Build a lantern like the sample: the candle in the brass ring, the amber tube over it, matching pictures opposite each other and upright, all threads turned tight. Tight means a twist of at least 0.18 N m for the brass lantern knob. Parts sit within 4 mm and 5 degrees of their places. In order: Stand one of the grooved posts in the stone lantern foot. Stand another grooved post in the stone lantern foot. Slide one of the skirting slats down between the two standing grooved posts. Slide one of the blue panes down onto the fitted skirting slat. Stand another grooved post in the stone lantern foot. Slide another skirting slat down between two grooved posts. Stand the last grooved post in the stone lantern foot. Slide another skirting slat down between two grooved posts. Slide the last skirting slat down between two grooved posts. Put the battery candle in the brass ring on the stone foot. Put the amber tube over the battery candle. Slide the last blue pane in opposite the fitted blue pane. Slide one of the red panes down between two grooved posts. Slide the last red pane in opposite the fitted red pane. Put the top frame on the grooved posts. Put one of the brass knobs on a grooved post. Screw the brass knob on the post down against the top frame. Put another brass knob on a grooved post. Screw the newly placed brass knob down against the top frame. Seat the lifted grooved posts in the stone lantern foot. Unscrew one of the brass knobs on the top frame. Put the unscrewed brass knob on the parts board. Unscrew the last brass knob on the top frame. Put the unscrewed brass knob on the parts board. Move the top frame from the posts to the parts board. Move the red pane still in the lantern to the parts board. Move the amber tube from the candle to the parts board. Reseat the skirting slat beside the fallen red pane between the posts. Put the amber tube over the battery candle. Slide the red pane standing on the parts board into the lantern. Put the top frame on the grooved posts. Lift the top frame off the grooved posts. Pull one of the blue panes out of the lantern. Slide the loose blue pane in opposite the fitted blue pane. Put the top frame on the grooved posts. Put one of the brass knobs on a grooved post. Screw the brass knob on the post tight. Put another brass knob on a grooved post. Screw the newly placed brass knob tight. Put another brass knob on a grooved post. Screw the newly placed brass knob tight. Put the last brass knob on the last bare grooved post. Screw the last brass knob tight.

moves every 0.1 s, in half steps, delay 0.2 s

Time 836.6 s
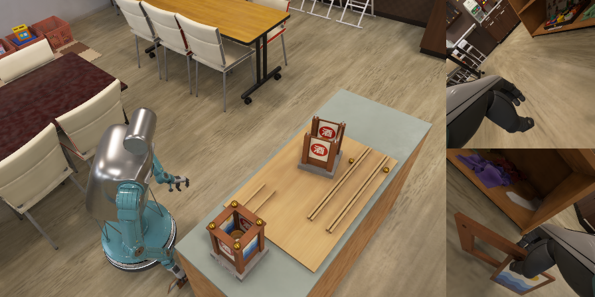C547 R390989454490599509571514431013t514529624i524555624m504558624e354873445 L389962598503600502421503439039t515480625i521426626m504426626e337861620

Rt505530489i501484493m501494497
Rt503530489
Rt502530489i500482492
Ri498481491
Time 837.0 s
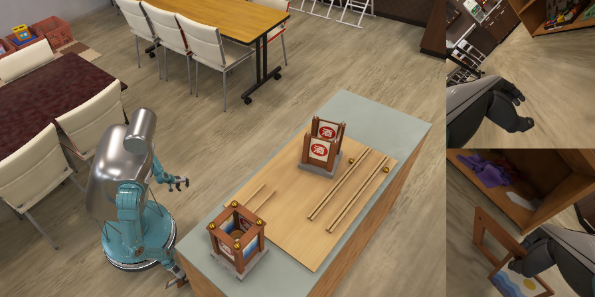C547 R390989454490599509571514431012t518529625i521557625m504555623e354873445 L389962598503600502421503439039t515480625i521426626m504426626e337861620

Rt502529489
Ri495480490
Ri492481490m500491496
Rt504530488
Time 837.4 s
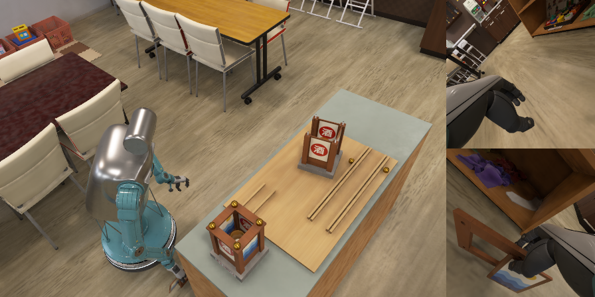C547 R390989454490599509571514431013t516528625i528554624m505558624e354873445 L389962598503600502421503439039t515480625i521426626m504426626e337861620

Rt505530488i494482491
Ri499484493m500493497
Rt504530488
Ri497482492
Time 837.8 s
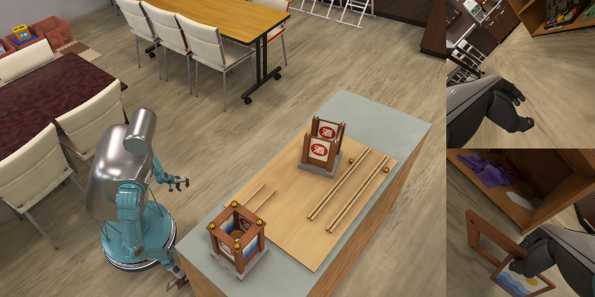C547 R390989454490599509571514431013t516528625i522555624m504556623e354873445 L389962598503600502421503439039t515480625i521426626m504426626e337861620

Ri499482492
Rt503529489i501483493
Ri502483493
Ri498481491m501493496
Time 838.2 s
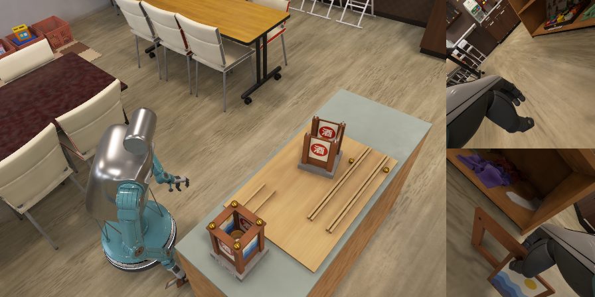C547 R390989454490599509571514431012t516530624i520557625m504556623e354873445 L389962598503600502421503439039t515480625i521426626m504426626e337861620

Rm501492496
hold
hold
Ri497481491
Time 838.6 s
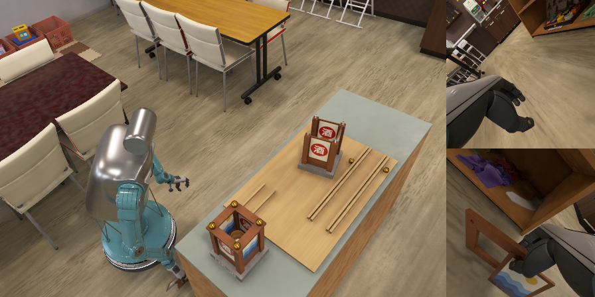C547 R390989454490599509571514431013t516529624i522557625m505557624e354873445 L389962598503600502421503439039t515480625i521426626m504426626e337861620

hold
Rm500493496
Rt502529489i499482492
Rm500493497
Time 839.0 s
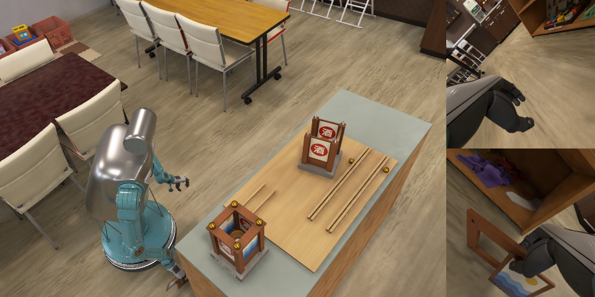C547 R390989454490599509571514431013t516529625i520557625m505557623e354873445 L389962598503600502421503439039t515480625i521426626m504426626e337861620

Ri501483493
Ri503484493
Ri502483493
Ri499482491
